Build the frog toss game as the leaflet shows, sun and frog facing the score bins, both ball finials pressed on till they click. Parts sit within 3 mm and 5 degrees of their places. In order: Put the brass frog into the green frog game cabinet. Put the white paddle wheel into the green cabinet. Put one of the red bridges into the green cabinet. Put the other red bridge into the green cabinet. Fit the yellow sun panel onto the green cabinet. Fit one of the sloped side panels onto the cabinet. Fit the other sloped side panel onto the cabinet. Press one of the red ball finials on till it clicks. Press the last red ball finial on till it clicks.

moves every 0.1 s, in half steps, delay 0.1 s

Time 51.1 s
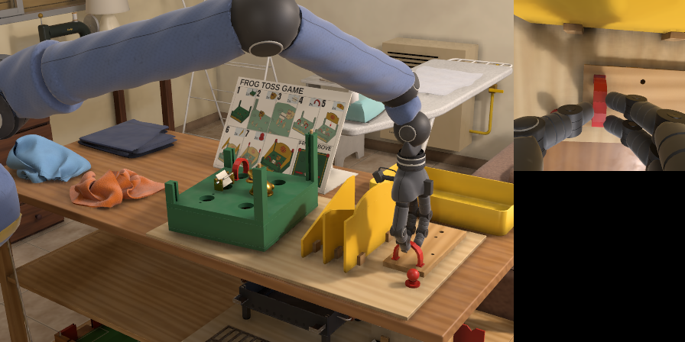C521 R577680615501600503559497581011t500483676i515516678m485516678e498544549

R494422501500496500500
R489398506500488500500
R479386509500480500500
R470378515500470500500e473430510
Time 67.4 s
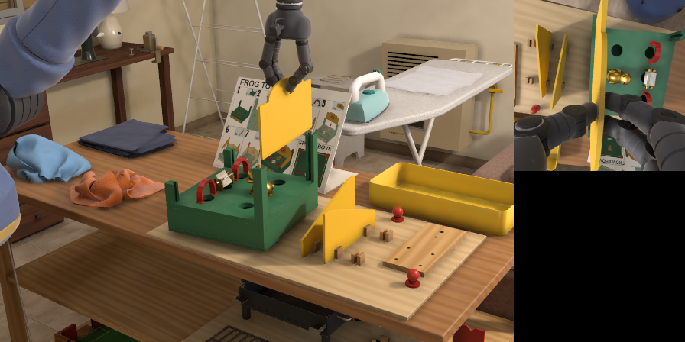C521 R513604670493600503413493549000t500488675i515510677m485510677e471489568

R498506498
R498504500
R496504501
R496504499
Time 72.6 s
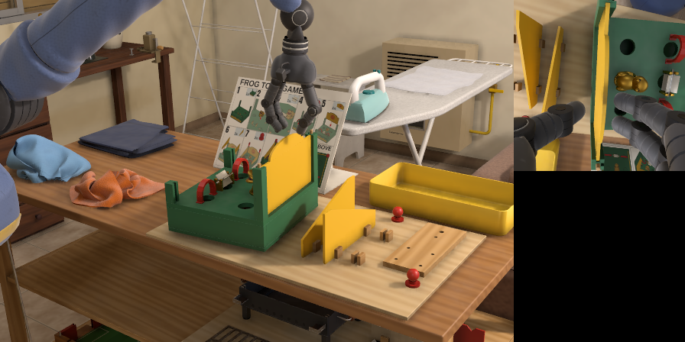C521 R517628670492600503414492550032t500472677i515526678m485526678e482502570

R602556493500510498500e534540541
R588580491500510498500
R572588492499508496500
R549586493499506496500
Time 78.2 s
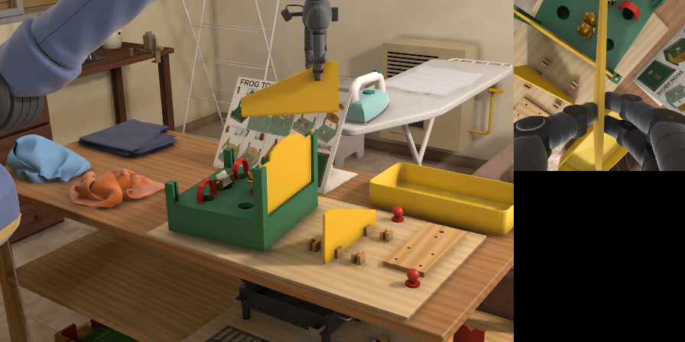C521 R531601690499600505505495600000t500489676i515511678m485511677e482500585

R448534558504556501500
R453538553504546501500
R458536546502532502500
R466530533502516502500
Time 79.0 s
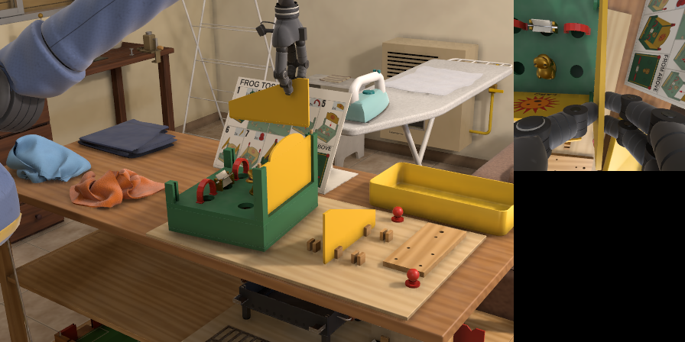C521 R517614708502600506549494587000t500489676i515511678m485511677e487507597

hold
R496496499
R496498499t500526486i500478489
R496502499
R496504499
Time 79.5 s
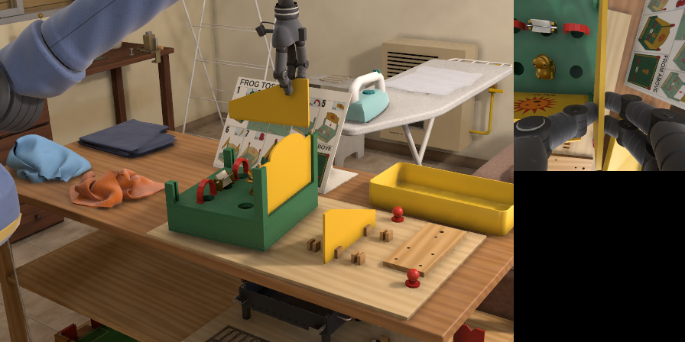C521 R516615708502600506549494587000t500489676i515511678m485511677e487507597

R496504499502500500500
R496504499
R496504499
R496504499
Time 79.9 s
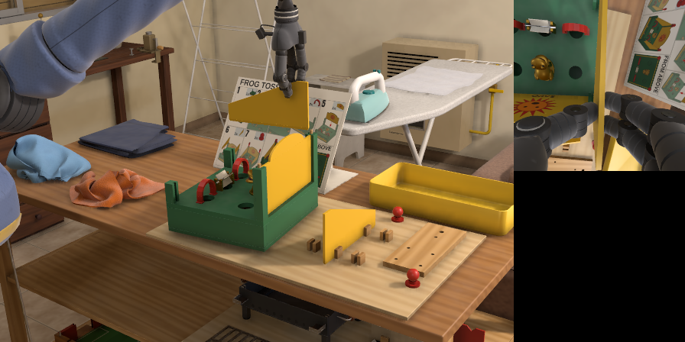C521 R516616708502600507549493587000t500489676i515511678m485511677e488508596

R496504499
R496506499
R498506498
R498506498
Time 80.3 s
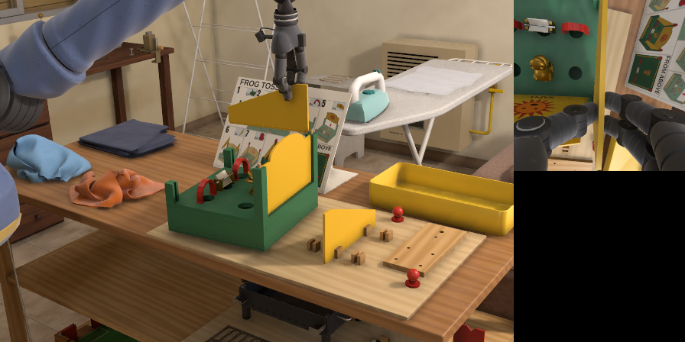C521 R516618708502600507549493587000t500489676i515511678m485511677e489509596

R498506498
R496506499
R496504499
hold
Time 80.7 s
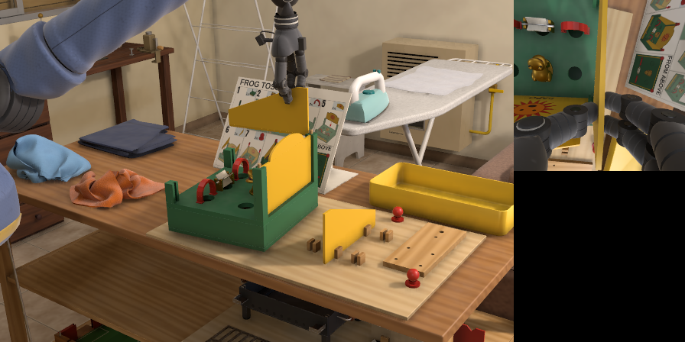C521 R516620708502600507549493587000t500489676i515511678m485511677e489510597

hold
hold
R498516498
R498536498
R499552496500498502500
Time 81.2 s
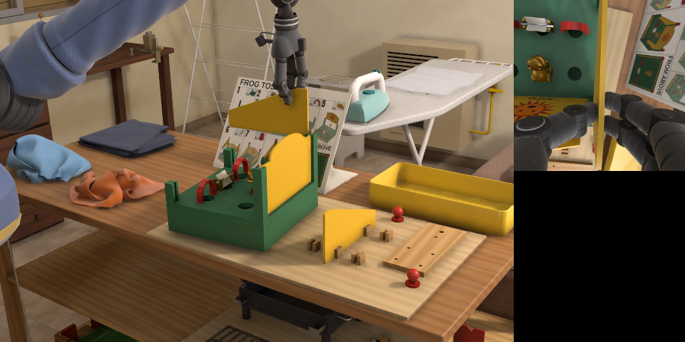C521 R516622708502600507549493587000t500489676i515511678m485511677e490511597

R498554498
R497548496
R495532497
R496512499
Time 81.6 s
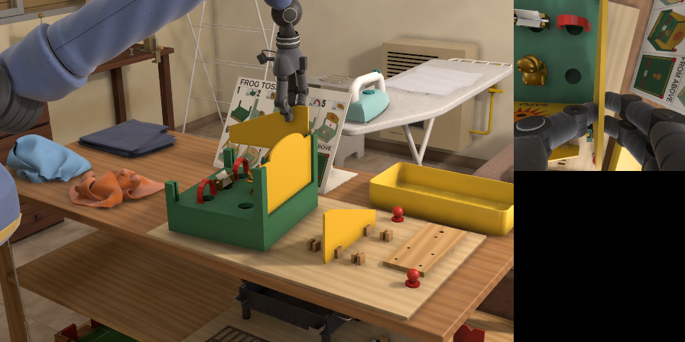C521 R516634708501600506548494587000t500489676i515511678m485511677e493516598

R496500499
hold
hold
R498498498
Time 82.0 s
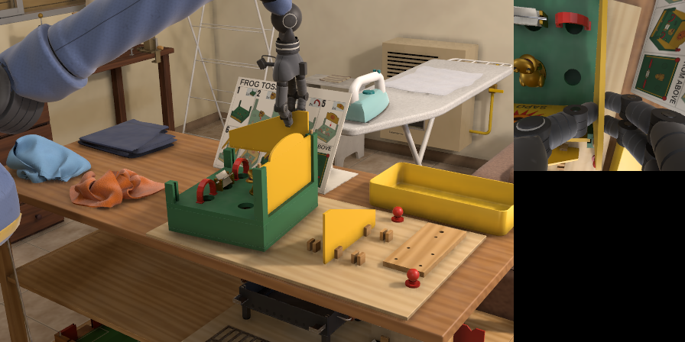C521 R516636708501600507548493587000t500489676i515511678m485511677e494517598

R500502498
R500504498
R500506498
R498508498
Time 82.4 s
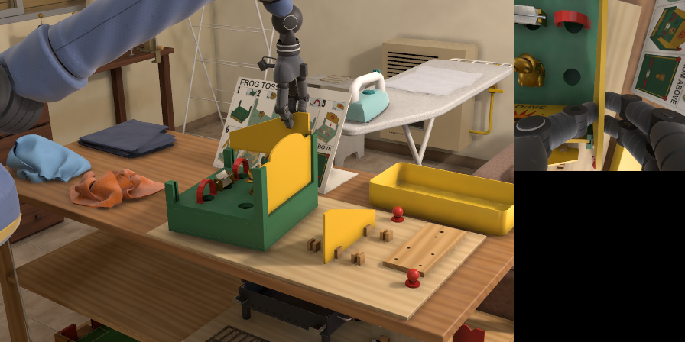C521 R517637708501600507548493587000t500489676i515511678m485511677e494518598

R497508496
R498508498
R498506498
R496506499
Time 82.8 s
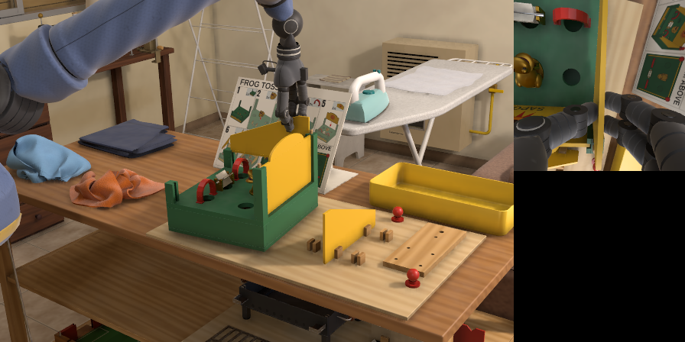C521 R517640708501600507548493587000t500489676i515511678m485511677e494519598

R496508499
R496508499
R498508498
R498506498
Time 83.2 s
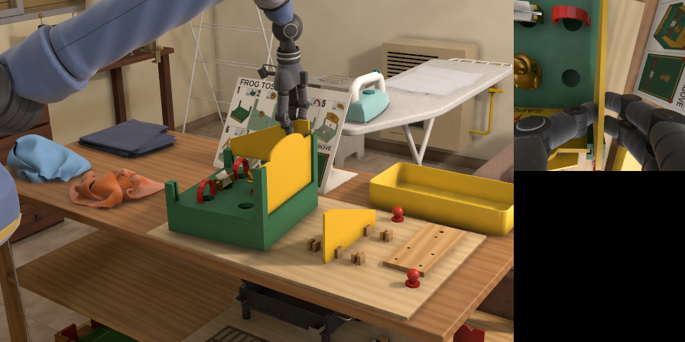C521 R516642708501600507548493587000t500489676i515511678m485511677e495520599

R498508498
R498508498
R498508498
R496506499
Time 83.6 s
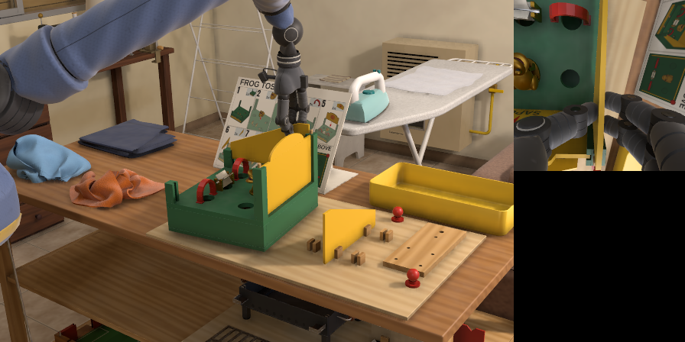C521 R517644708501600507548493587000t500489676i515511678m485511677e496521599

R496506499
R498508498
R498508498
R498508498
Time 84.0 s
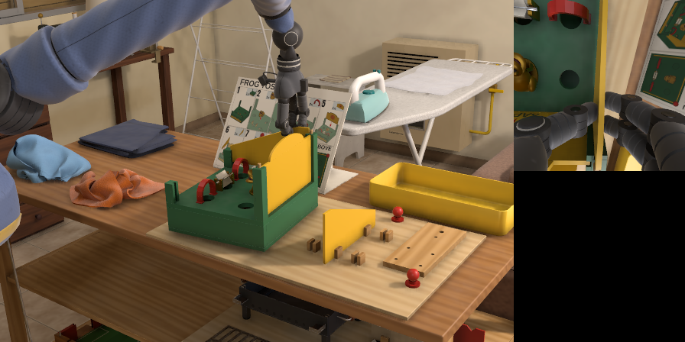C521 R517647708501600507548493587000t500489676i515511678m485511677e496522599

R496506499
R496506499
R498508498
R498508498
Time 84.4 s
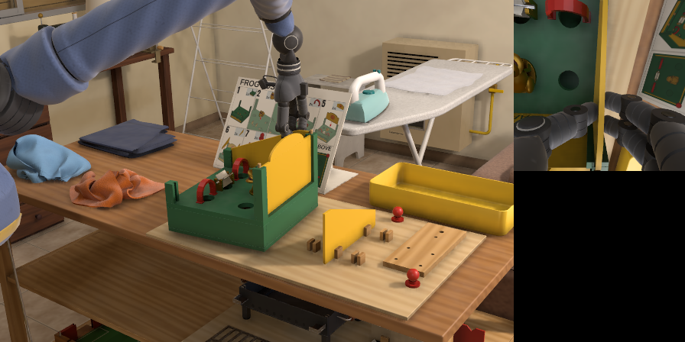C521 R517649708501600507548493587000t500489676i515511678m485511677e497523600

R498508498
R496506499
R498496498
hold
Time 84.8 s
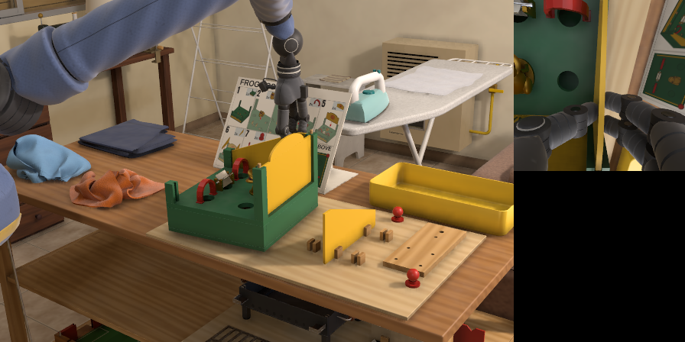C521 R516651708501600507548493587000t500489676i515511678m485511677e497524600

R498496498
hold
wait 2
Rt500521490i500481491m500484493
R496496499500500498500t500508497i500493497m500494498
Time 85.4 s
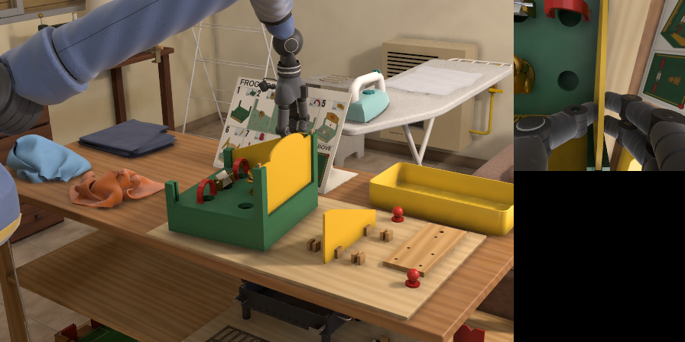C521 R517651708501600507548493587000t500489676i515511678m485511677e497524600

Rt500499500i500501500m500501500
Rt500498500i500502500m500502500
Rt500497500i500503500m500503500
Rt500497500i500503500m500503500
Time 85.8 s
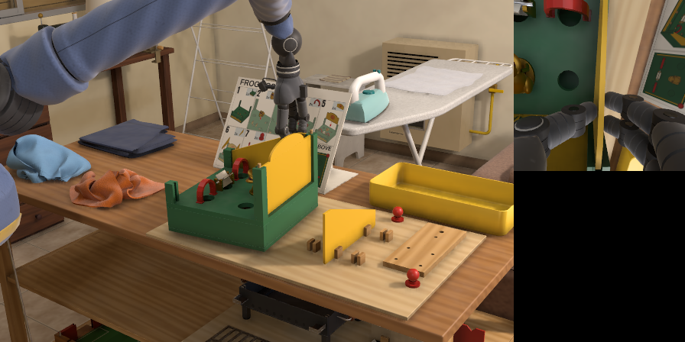C521 R516650708502600507548493587005t500486677i515513678m485513678e497524600

Rt500489500i500511500m500511500
R498496498t500488500i500512500m500512500
hold
hold
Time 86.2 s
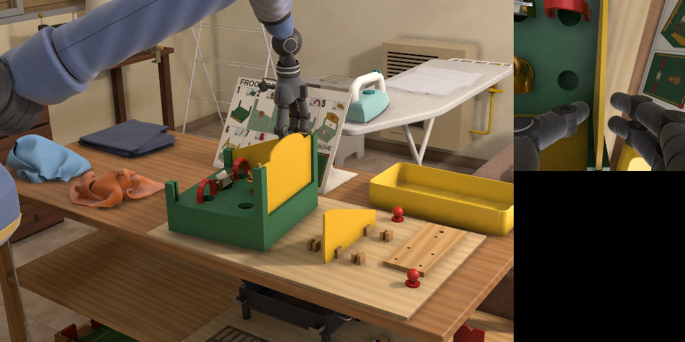C521 R517651708502600507548493587026t500475677i515524678m485523678e497524600

Rt500498500
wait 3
R498494498
R498482498
R498464498
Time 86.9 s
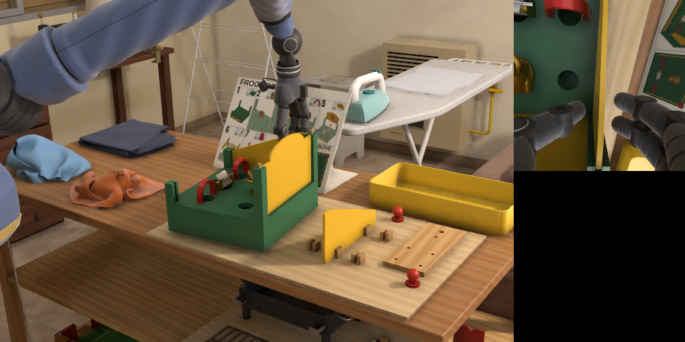C521 R517650707502600507548493587032t500472677i515526678m485526678e497524600

R499442492500486500500
R501428482500470500500
R504430471500448500500
R507442467500428500500
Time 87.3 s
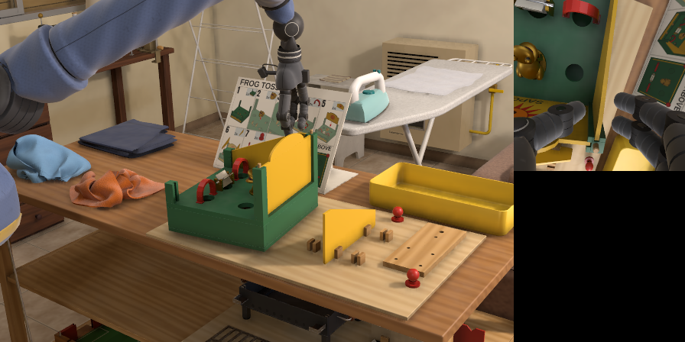C521 R517639705501600508535493593032t500472677i515526678m485526678e495519596

R510454460498418498500
R512462458498418498500
R511470454498418498500
R511476450498416500500
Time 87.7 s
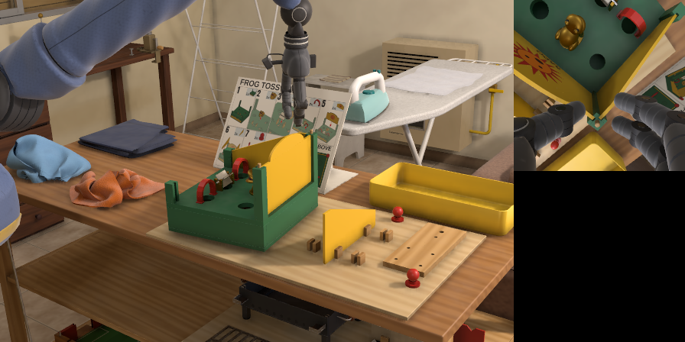C521 R520630697497600507478493597032t500472677i515526678m485526678e491512589

R513480448498416500500e478466489
R513484448500416498500e475464494
R513488448500416498500
R512492446498416498500
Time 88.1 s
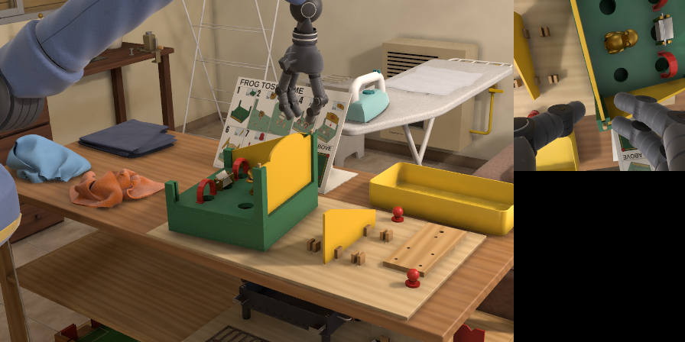C521 R523627686494600505426493567032t500472677i515526678m485526678e486505585

R512494446498418498500
R512498446500416498500
R512502446500416500500
R512504446500416500500
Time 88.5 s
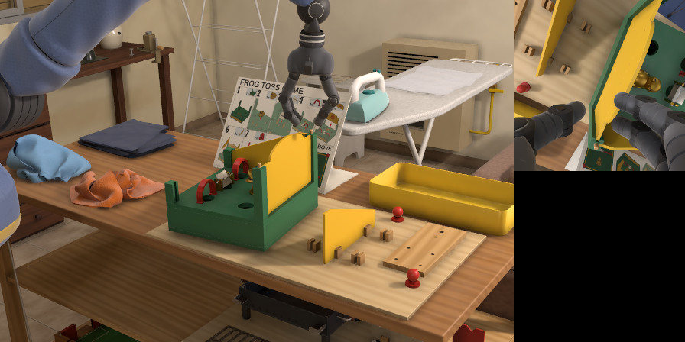C521 R526627675493600501401493512032t500472677i515526678m485526678e480497583

R513506448500418498500e474468518
R513506448500418498500
R511508448500416498500
R511512448500416500500
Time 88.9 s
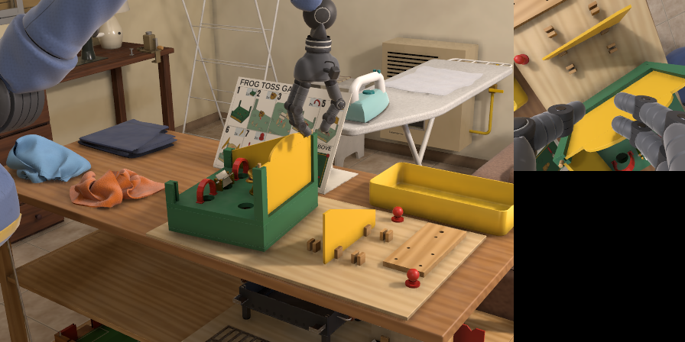C521 R529629664494600497412493454032t500472677i515526678m485526678e474490585

R513514448500416500500
R513516448500416498500
R511518450500418498500e501500494
R509518452500420498500e510508484
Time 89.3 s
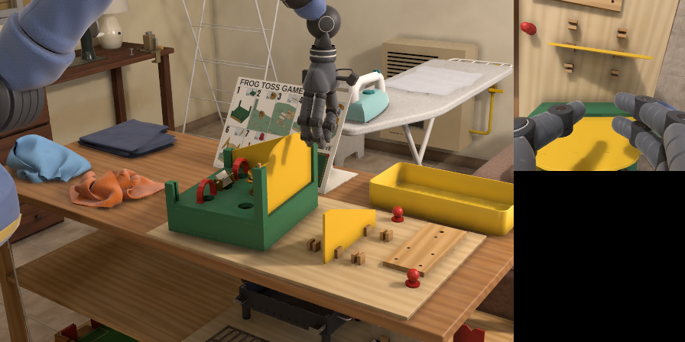C521 R532633654497600494454493411032t500472677i515526678m485526678e469484587

R509522452500420500500e518520471
R510524454500418500500e513516478
R510530454500416500500e520524469
R510528458500416498500e515516478
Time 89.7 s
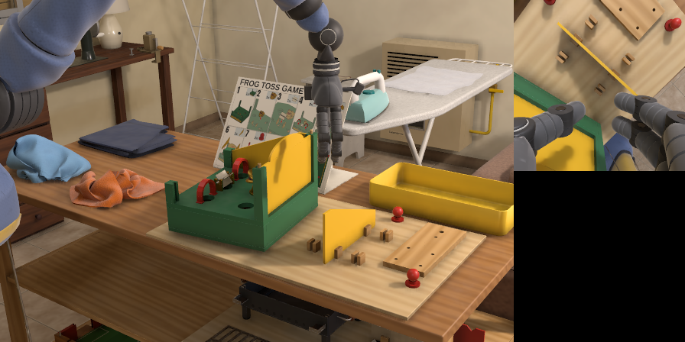C521 R535638644500600494511494401032t500472677i515526678m485526678e470486581

R508534458500416498500
R506536461500418500500
R505546463500428500500e521526489
R507556465500442500500e536544472
